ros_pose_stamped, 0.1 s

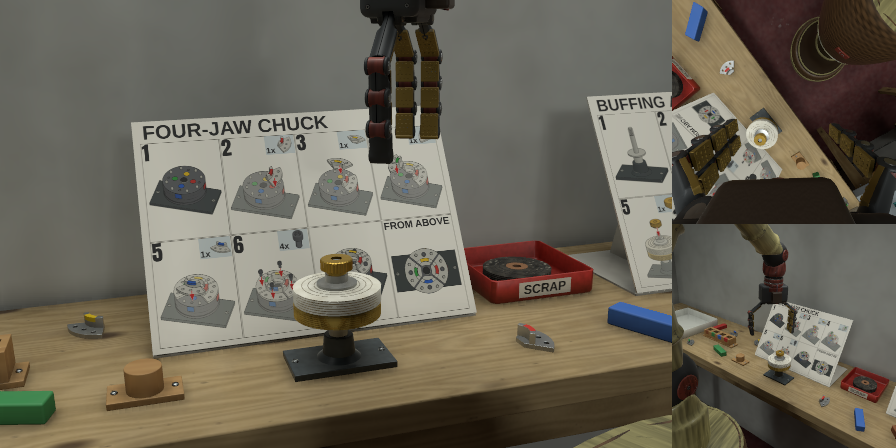R 470 -80 264, 0 0 -100, -62 78 0, 132. Camera -79 350 381, 81 -52 -26, -55 -84 -3
pose: {position: {x: 0.4700, y: -0.0799, z: 0.2640}, orientation: {x: 0.328, y: -0.945, z: -0.001, w: 0.002}}
gripper: {position: 0.1320}

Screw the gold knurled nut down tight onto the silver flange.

finished: true
